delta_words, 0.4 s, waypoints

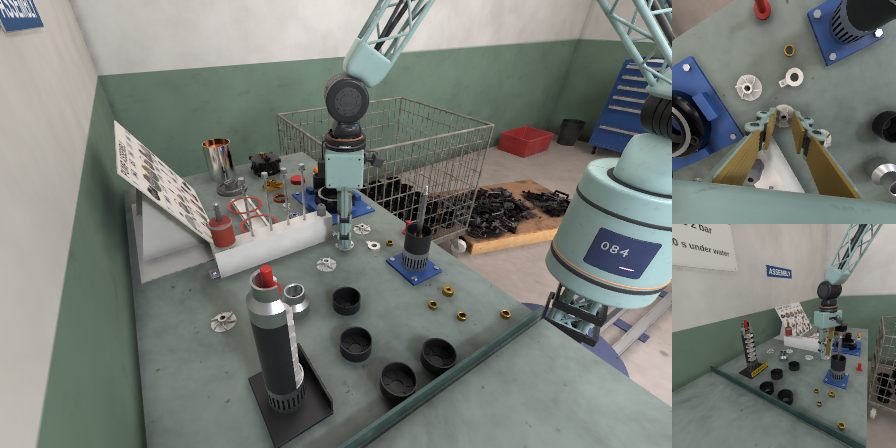R 19 476 669, 0 100 0, -6 0 -100, 31. Base. Camera 508, 0 55 83, 100 1 0

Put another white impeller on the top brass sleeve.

R right 0 tipaway 0 close 22 B500500500
